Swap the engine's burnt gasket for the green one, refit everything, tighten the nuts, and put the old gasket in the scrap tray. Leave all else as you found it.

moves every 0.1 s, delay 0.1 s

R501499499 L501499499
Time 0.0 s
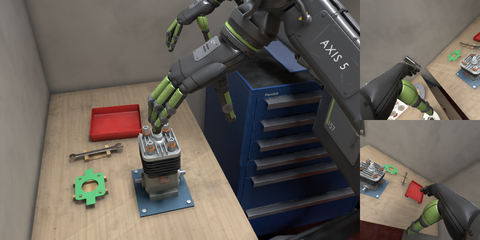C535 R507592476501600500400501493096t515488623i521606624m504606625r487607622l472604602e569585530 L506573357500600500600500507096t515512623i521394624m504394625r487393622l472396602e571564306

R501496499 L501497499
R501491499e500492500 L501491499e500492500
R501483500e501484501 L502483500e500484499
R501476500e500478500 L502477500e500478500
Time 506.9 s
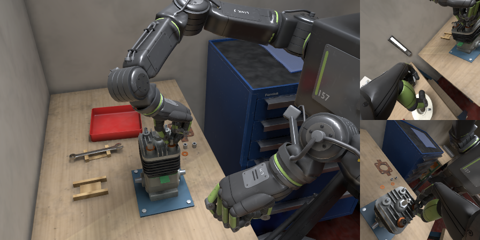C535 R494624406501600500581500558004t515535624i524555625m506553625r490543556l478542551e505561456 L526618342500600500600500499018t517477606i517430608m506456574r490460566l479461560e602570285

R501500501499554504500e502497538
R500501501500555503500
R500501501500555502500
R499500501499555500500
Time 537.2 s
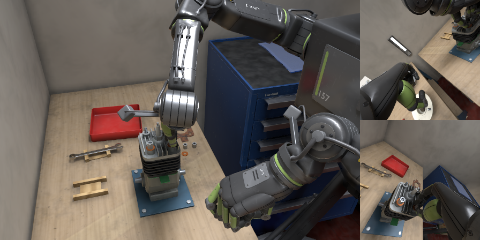C535 R494625406499599514496486599008t510534624i524556625m506559625r490543556l478542551e511551441 L526618342500600500600500499018t517477606i517430608m506456574r490460566l479461560e602570285

R501499501t505475499i500525500m500520500r500498506
R502496501t504481500i500520501r500499505l501498506
R502493501t502491500i499510500r500499503
R501488501r500498504l500500503
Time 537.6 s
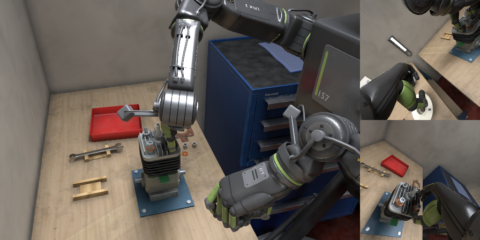C535 R494625407499599514496486599049t514514624i524578625m506578625r490541560l478540555e511550441 L526618342500600500600500499018t517477606i517430608m506456574r490460566l479461560e602570285

R501484501500499500500l500500502
R500478503499497500500r500499503l500500502
R500475505499493500500r500500502e508479507
R499479511498483499500e511472514
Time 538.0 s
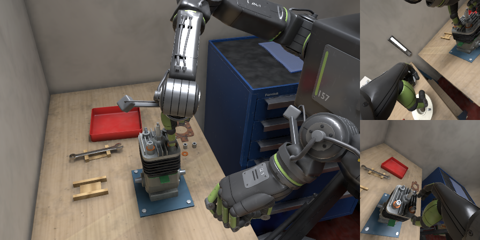C535 R494619406499599514495486599052t514513624i523580625m506580625r490539564l478540558e512547443 L526618342500600500600500499018t517477606i517430608m506456574r490460566l479461560e602570285

R499486517496471499500r500501501e508475529
R498491521495464498500r500501501e505482543
R497493522495461497500e504488551
R496494522496460497500e502499558
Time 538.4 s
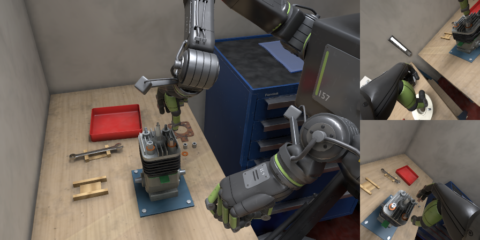C535 R493611412496600507456492590052t514513624i523580625m506580625r490540566l479539559e516536456 L526618342500600500600500499018t517477606i517430608m506456574r490460566l479461560e602570285

R496495522496461497500
R497496518497468497500
R499496512498478498500
R500498506499488499500
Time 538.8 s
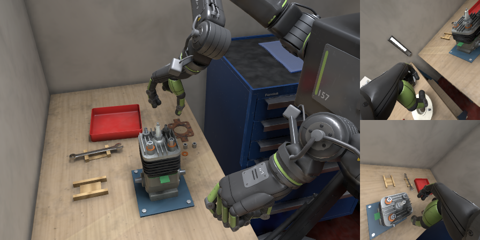C535 R491609421498600500415499552052t514513624i523580625m506580625r490540566l479539559e518537481 L526618342500600500600500499018t517477606i517430608m506456574r490460566l479461560e602570284

hold
hold
hold
hold
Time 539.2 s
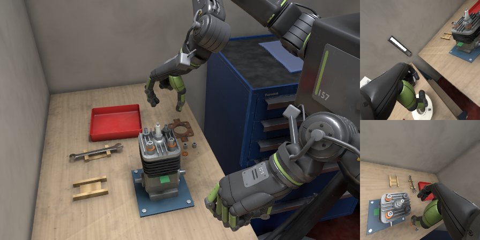C535 R491609423499600498409500542052t514513624i523580625m506580625r490540566l479539559e519538486 L526618342500600500600500499018t517477606i517430608m506456574r490460566l479461560e602570285

hold
Ri500502501
Rt501495501i499507502m499490496
Rt501486501i496516501m499474483
Rt500479500i494521499m500466464
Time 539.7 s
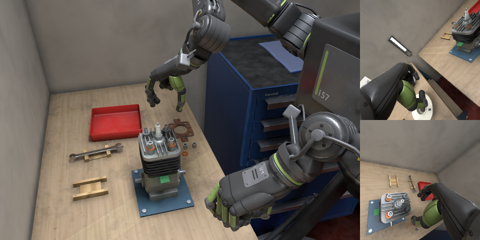C535 R491609423499600499410500543054t515510625i523585626m505575623r490540566l479539559e519538486 L526618342500600500600500499018t517477606i517430608m506456574r490460566l479461560e602570285

Rt500480498i494518497m501474459
Ri495510497m501489468
hold
Rm500500493
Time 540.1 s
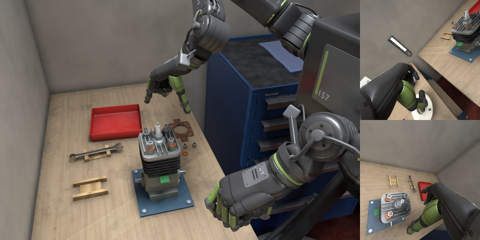C535 R491609422499600499410500543069t515489623i516603625m506544578r490540566l479539559e519538486 L526618342500600500600500499018t517477606i517430608m506456574r490460566l479461560e602570285

hold
R500499504500497500500t500510501i500489500
R499501510500492500500t500511501i500488500
R499504519500485500500t500513501
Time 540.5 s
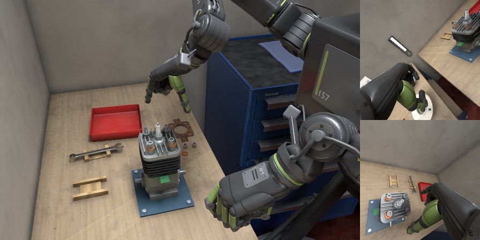C535 R490609423499600499408500539062t515493624i515597626m506544574r490540566l479539559e519539487 L526618342500600500600500499018t517477606i517430608m506456574r490460566l479461560e602570285

R498507527500478500500t500510496i500490488e512528549
R496509533500474500500t500512490i501488483e519539559
R496509534500473500500t501513483i501489484e525548559
R496509532500473500500t501510486i501490492
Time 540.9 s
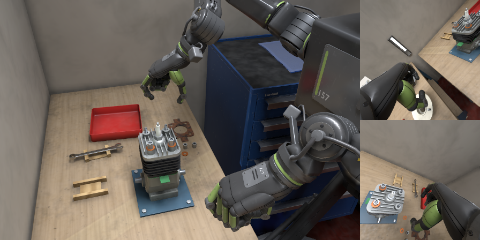C535 R488612436500600499400500506038t515509618i516580612m506544574r490540566l479539559e524550507 L526618342500600500600500499018t517477606i517430608m506456574r490460566l479461560e602570285

R496511530500474500500t501511491i501494498
R498516524501476500500t501509497i501495500
R500523515501480501500t500503499i500497500
R501529508500483501500t500502500
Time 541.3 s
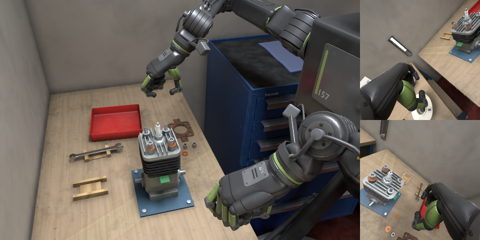C535 R486617447500600499404499473023t517520607i517572608m506544574r490540566l479539559e538568526 L526617342500600500600500499018t517477606i517430608m506456574r490460566l479461560e602570285

R502532504500485500500
R502532503500486500500t500502500
R502532503500486500500t500500499i500498499
R502532503500486500500t500502498i501495498m500500498r500500498l500500499
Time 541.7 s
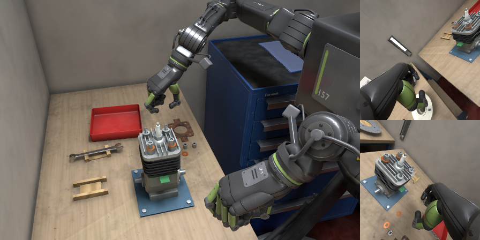C535 R486633450499600499414499448019t517523607i517570608m506544574r490540566l479539559e543575530 L526618342500600500600500499018t517477606i517430608m506456574r490460566l479461560e602570285

R502532503500486500500t500500499i500499500m501500500r499500500l500500501e500507500
R502531502500488500500t500501500i500501500m500500501e497506499
R502529501500491500500i499503501m500500501r500500501e495505498 Le500501499
R501526500500494501500
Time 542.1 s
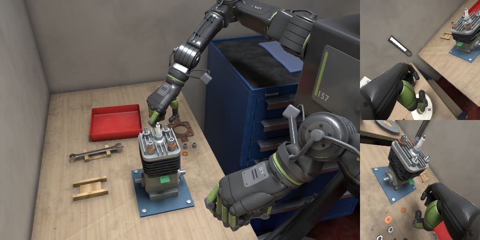C535 R487648451500600500426499433018t517524606i517569607m506544574r490540566l478539560e543578531 L526618342500600500600500499018t517477606i517430608m506456574r490460566l479461560e602570285

R501523500
R501521500
R501521499
R501521499
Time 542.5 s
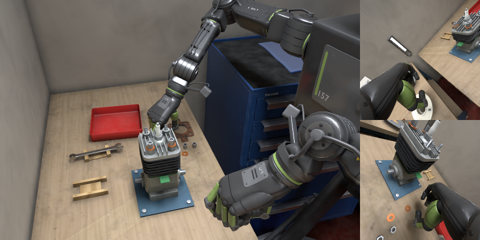C535 R486659451499600500429499430018t517524606i517570608m506544574r490540566l478539560e540579529 L526618342500600500600500499018t517477606i517430608m506456574r490460566l479461560e602570285

R501521499
R501519500500500500500
R501515500
R501509499
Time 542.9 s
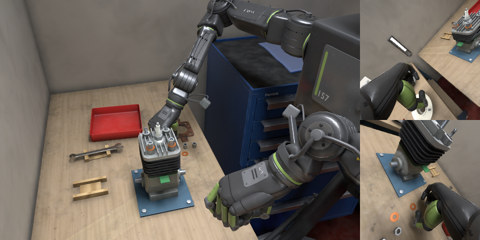C535 R486668451499600499429499430018t517524606i517570608m506544574r490540566l478539560e536580526 L526618342500600500600500499018t517477606i517430608m506456574r490460566l479461560e602570285

R501503499
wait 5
R501498499
hold
hold
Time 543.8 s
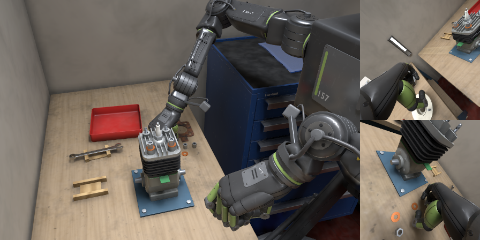C535 R486670450499600499429499430018t517524606i517570608m506544574r490540566l478539560e535581525 L526618342500600500600500499018t517477606i517430608m506456574r490460566l479461560e602570285

hold
R501503499
R501508499
R501510500
R501510500
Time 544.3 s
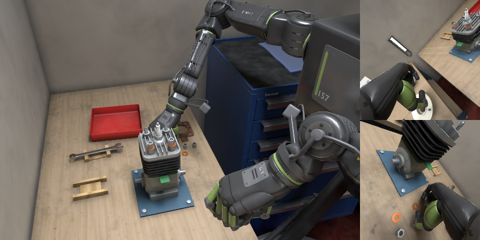C535 R486672450499600499429499430018t517524606i517570608m506544574r490540566l478539560e534582524 L526618342500600500600500499018t517477606i517430608m506456574r490460566l479461560e602570285

R501508499
R501506499
R501504500
R501503500
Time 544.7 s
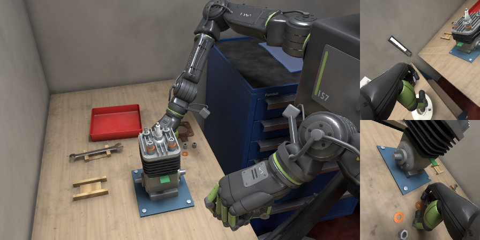C535 R486676450499600499429499430018t517524606i517570608m506544574r490540566l478539560e532583523 L526618342500600500600500499018t517477606i517430608m506456574r490460566l479461560e602570285

hold
Ri500500501
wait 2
Rt501505500i500496501
hold
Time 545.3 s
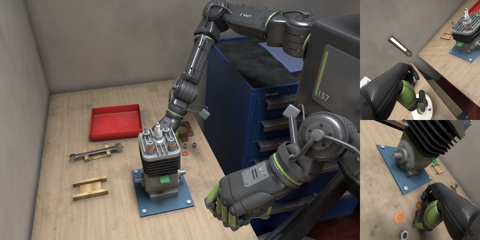C535 R486677450499600499429499430018t517524606i517569607m506544574r490540566l478539560e532584523 L526618342500600500600500499018t517477606i517430608m506456574r490460566l479461560e602570285

hold
Ri500496501
Ri500496501
Rt500497501i501496501
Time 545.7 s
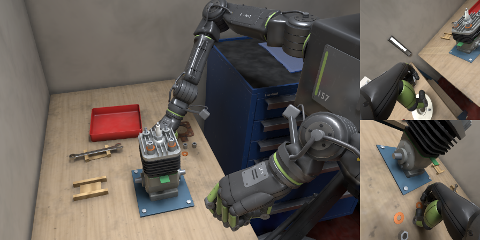C535 R486677449499600499429499430010t518529606i518565607m506544574r490540566l478539560e532584522 L526618342500600500600500499018t517477606i517430608m506456574r490460566l479461560e602570285

Rt500500499i500498500l501500499
Rt500503499i500497499m500500497r500500497l501500497
Ri500497499
Rt500503499m500500497r500500497
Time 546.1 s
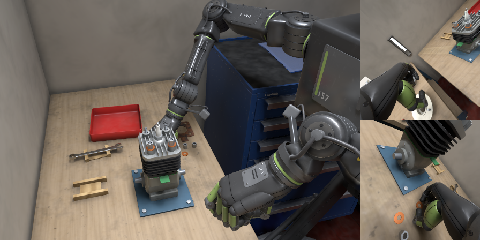C535 R486677450499600499429499430008t517530605i518562607m506544573r490540565l479540558e532584523 L526618342500600500600500499018t517477606i517430608m506456574r490460566l479461560e602570285

Rt500503499m500500497r500500497l500500498
Ri500497499m500500497r500500497l500500498
Rm500500497l500500498
Rm500500497r500500497l500501498
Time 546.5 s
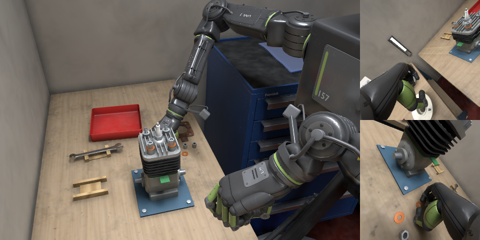C535 R486677450499600499429499430007t518531606i518562607m506544569r490540561l479540556e532584523 L526618342500600500600500499018t517477606i517430608m506456574r490460566l479461560e602570285

Rm500500497l500501498
Rt500502499r500501498l500501498
hold
R501500501m500501499l500501499
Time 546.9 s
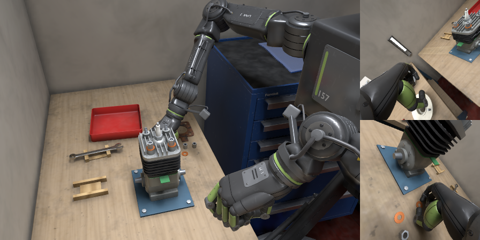C535 R486677450499600499429499430007t518531606i518562607m506544566r490541559l478541553e532584523 L526618342500600500600500499018t517477606i517430608m506456574r490460566l479461560e602570285

R501499501500500500500r499501499
R501496501
R501493500
R501491500
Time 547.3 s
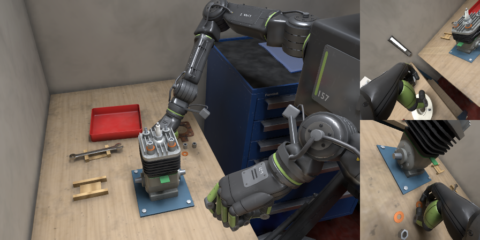C535 R486676450499600499429499430007t518531606i518562607m506545565r490542558l478542552e532584523 L526618342500600500600500499018t517477606i517430608m506456574r490460566l479461560e602570285

R501491500
R501490500
R502489499
R502490499
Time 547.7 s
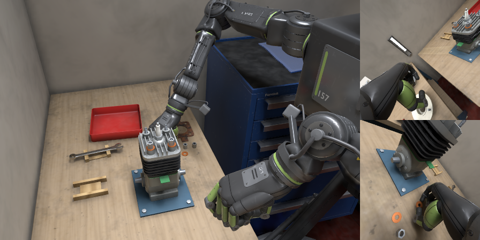C535 R486672450499600499429499430007t518531606i518562607m506545565r490542558l478542552e534582524 L526618342500600500600500499018t517477606i517430608m506456574r490460566l479461560e602570285

R501492500e505501503
R500495500e504504502
Re501501501
R501499500
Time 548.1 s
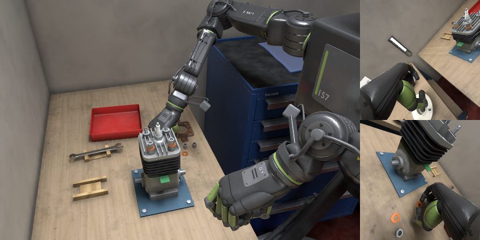C535 R486669450499600499429499430007t518531606i518562607m506545565r490542558l478542552e536583525 L526617342500600500600500499018t517477606i517430608m506456574r490460566l479461560e602570285

hold
hold
R499488499500499500500
R497476498500498500500
R494463496500497500500
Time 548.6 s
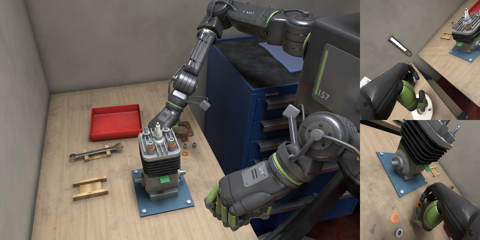C535 R486668450499600499429499430007t518531606i518562607m506545565r490542558l478542552e536582526 L526618342500600500600500499018t517477606i517430608m506456574r490460566l479461560e602570285

R492454496500496500500
R492449495500495500500
R492449494500496500500
R490451491500495500500
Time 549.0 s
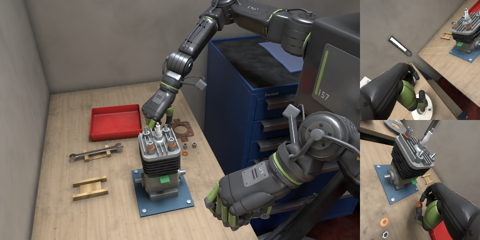C535 R482649448499600499433498426007t518531606i518562607m506545565r490542558l478542552e539579528 L526618342500600500600500499018t517477606i517430608m506456574r490460566l479461560e602570285

R489453489500495500500
R489456486500495499500
R489460483500495499500e484484487
R492471478500496500500e481485484
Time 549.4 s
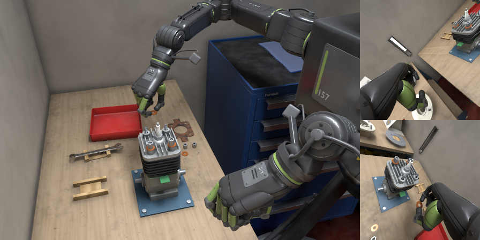C535 R478631445499600499438498422007t518531606i518562607m506545565r490542558l478542552e536575526 L526618342500600500600500499018t517477606i517430608m506456574r490460566l479461560e602570285

R496482472
R500493467
R501499465
R501502468
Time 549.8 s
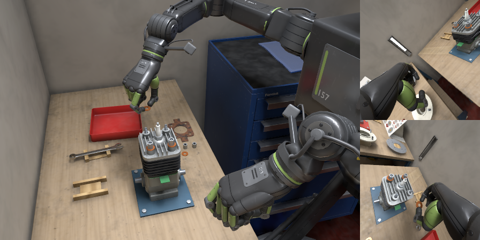C535 R475620432500600499442499419007t518531606i518562607m506545565r490542558l478542552e528570518 L526618342500600500600500499018t517477606i517430608m506456574r490460566l479461560e602570285

R501504473t500503499i501495499r500501500
R502506484
R502506494
R502503499
